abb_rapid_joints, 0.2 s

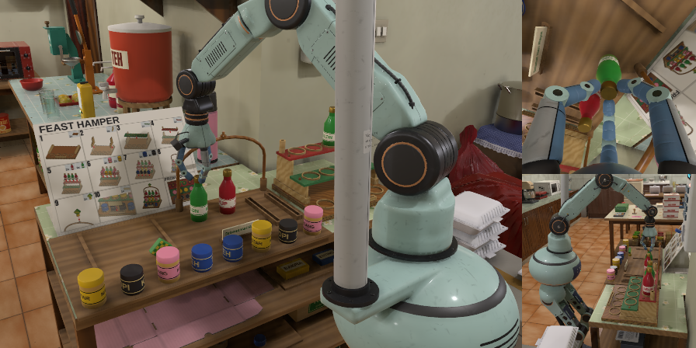R joints -18 36 89 -3 48 21, 518 171 143, 0 0 -100, 100 -3 0, 27, tips 0 -22 147, 18 11 147, -18 10 147. Torso joints 282. Base. Camera -491 666 634, 75 -52 -40, -56 -83 3
MoveAbsJ [-17.8,35.9,88.5,-2.9,48.2,21.0], vmax, fine, tool0;
g_MoveTo 26.5;
Set_thumb [0.0,-21.7,146.8];
Set_index [18.2,10.7,147.1];
Set_middle [-18.2,10.5,147.2];
Set_torso [281.7];
Set_base [0.0,0.0,0.0];

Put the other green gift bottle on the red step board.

MoveAbsJ [-17.7,36.4,88.6,-2.9,47.6,21.1], vmax, fine, tool0;
g_MoveTo 7.0;
Set_thumb [0.0,-16.0,146.8];
Set_index [12.6,7.3,147.1];
Set_middle [-12.5,7.1,147.2];
Set_base [-0.2,0.2,0.0];
